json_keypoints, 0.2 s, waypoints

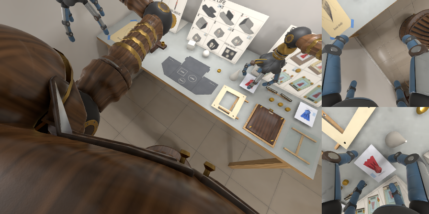R 818 -261 59, 0 0 -100, 98 -21 0, 140, tips 0 -80 179, 62 0 179, 0 80 179, -62 0 179. L 501 640 318, 0 0 -100, 0 -100 0, 195, tips 0 110 179, 110 0 179, 0 -110 179, -110 0 179. Base. Camera 93 28 725, 38 20 -90, 45 -89 0
{"right": {"points": [817.5, -261.1, 178.7, 739.4, -244.1, 58.7, 895.9, -277.6, 58.8], "thumb": [0.0, -79.5, 179.1], "index": [62.3, 0.0, 178.8], "middle": [0.0, 80.2, 179.0], "ring": [-62.3, 0.0, 178.8]}, "left": {"points": [501.4, 640.3, 437.6, 501.1, 532.4, 317.7, 501.2, 747.8, 317.5], "thumb": [0.0, 109.7, 178.9], "index": [109.7, 0.0, 178.9], "middle": [0.0, -109.8, 178.8], "ring": [-109.8, 0.0, 178.8]}, "base": [0.0, 0.0, 0.000]}

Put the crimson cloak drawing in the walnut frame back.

{"right": {"points": [818.2, -262.2, 166.8, 740.2, -245.3, 46.7, 896.5, -278.7, 46.8], "thumb": [0.0, -79.9, 179.3], "index": [61.9, 0.0, 178.7], "middle": [0.0, 80.6, 179.1], "ring": [-63.3, 0.0, 179.1]}, "left": {"points": [501.5, 640.0, 436.9, 501.3, 532.2, 316.9, 501.5, 747.6, 316.8]}, "base": [-0.1, 0.2, 0.000]}
